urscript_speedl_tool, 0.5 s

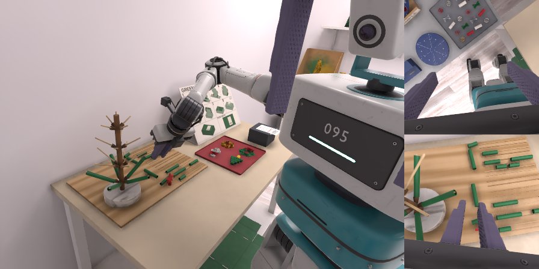R -119 442 731, -39 83 40, 79 8 60, 22. L 120 79 196, 0 100 0, -42 0 91, 128. Base. Camera 581, 3 43 90, 100 -8 0

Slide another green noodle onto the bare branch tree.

speedl(in_tool([0.152, 0.120, 0.133, 0.09, -0.47, 0.78]), a=5) # right
rq_move(211) # right
speedl(in_tool([0.000, 0.000, 0.000, 0.00, 0.00, 0.00]), a=5) # left
rq_move(0) # left
set_base([0.000, 0.000, 0.000])
